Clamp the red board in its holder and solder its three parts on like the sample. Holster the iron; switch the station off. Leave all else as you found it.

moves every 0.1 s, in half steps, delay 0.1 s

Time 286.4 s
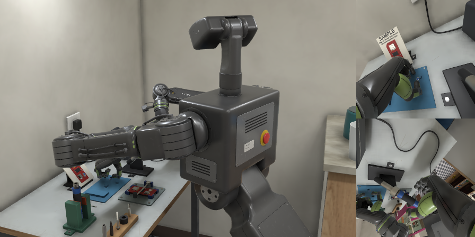C517 R475630602463531413559581504065t515507624i521587626m504587625r488587622l472590609e553605636 L435661581504599515599499483010t517471606i517435608m506457574r490460566l478461559e424600501

L500512500
hold
L501502497
hold
Lt500500501
Lt500496501i500505500
hold
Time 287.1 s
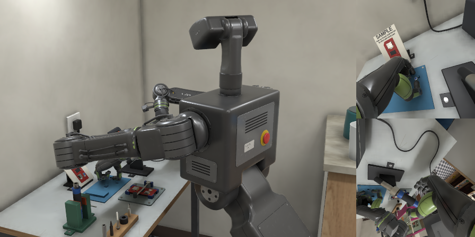C517 R475630602463531413559581504065t515507624i521587626m504587625r488587622l472590609e553605636 L435663582504599515599499483010t517471606i517435608m506457574r490460566l478461559e424601501

Lt500496500i501505500
Li501505500
Lt500498500i501505500
Li500505500
Lt500497501i500505501
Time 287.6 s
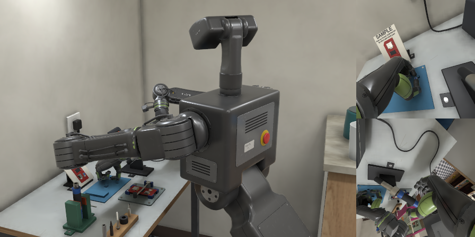C517 R475630602463531413559581504065t515507624i521587626m504587625r488587622l472590609e553605636 L435663582504599515599499483002t518466606i519443608m506457574r490460566l478461559e424601501

Li500504500
Lt500500499i500501499
Lt501497498i501503497m500500498r500500498l500500498
Lm500500497r500500497l501500497
Lt500496499m500500497r500500497
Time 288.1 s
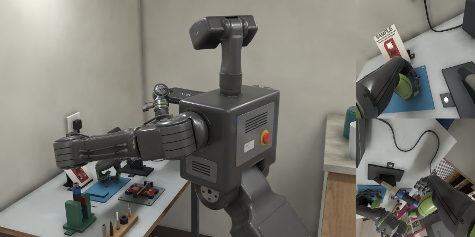C517 R475630602463531413559581504065t515507624i521587626m504587625r488587622l472590609e553605636 L435663582504599515599499483000t518466606i519445607m506457573r490460565l478461559e424601501

Lm500500497r500500497l501499498
Lm500500497r500500497l500500498
hold
Lm500500497r500500497l500500498
hold
L501500497
L501496497m500499498r500499499l500499499
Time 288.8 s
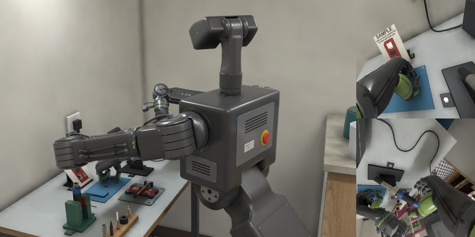C517 R475630602463531413559581504065t515507624i521587626m504587625r488587622l472590609e553605636 L435663582504599515599499483000t518465606i519445607m507457567r490460559l479460554e424601501

L501490497
L502482499t500498499i500503499r499499499l500499499
L502478499t500499499m500500501r499499500
L501476497i500502499m500500502r500499501l500500501
L501476497t500498499i500502499r500500502e496482501
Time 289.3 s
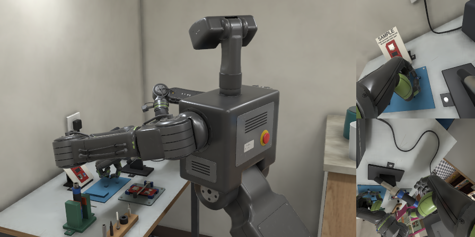C517 R475630602463531413559581504065t515507624i521587626m504587625r488587622l472590609e553605636 L435660582504599515599499483000t517465606i519446608m507456565r490459558l478459552e424600501

L500484500m500500502l501501502
L500492500
hold
L501498497
hold
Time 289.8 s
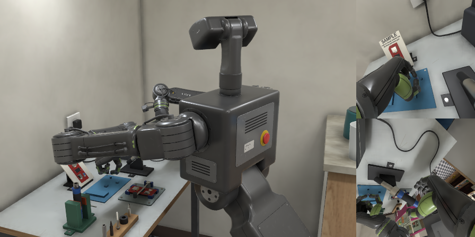C517 R475630602463531413559581504065t515507624i521587626m504587625r488587622l472590609e553605636 L435657582504599515599499483000t517465606i519446608m507456568r490459560l479460554e423598501

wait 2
L503480497501506502500
L508464493500516500500
L518472486500532500500
L528490483500548500500
L533498479500558500500
